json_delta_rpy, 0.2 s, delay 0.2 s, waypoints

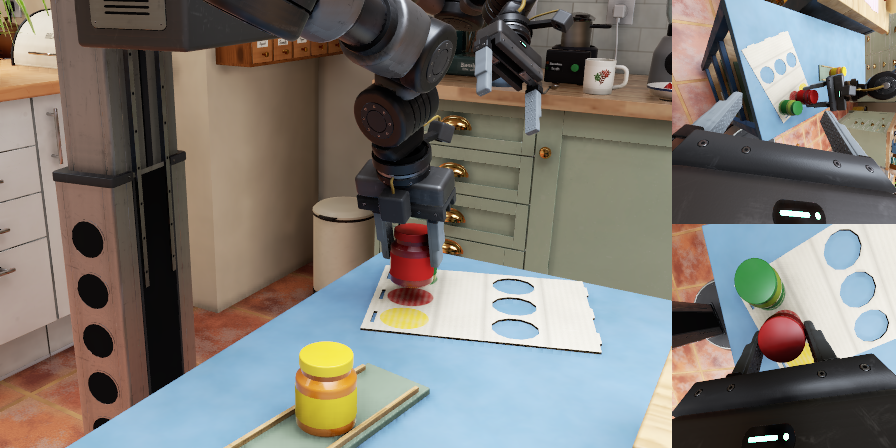R 429 -143 68, 3 34 -94, 100 -10 0, 54. L 503 95 223, 16 -71 -69, -53 -65 55, 110. Base. Camera 655 -999 396, -34 89 -31, 93 36 1

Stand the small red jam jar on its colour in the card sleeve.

{"right": {"position": {"x": -1.3, "y": 3.7, "z": -2.2}, "rotation": {"roll": 0.4, "pitch": 0.0, "yaw": -0.7}, "grip": 0.39}, "left": {"position": {"x": -0.6, "y": -1.0, "z": 0.4}}, "base": {"forward": 0.1, "left": 0.0, "turn_left": 0.0}}
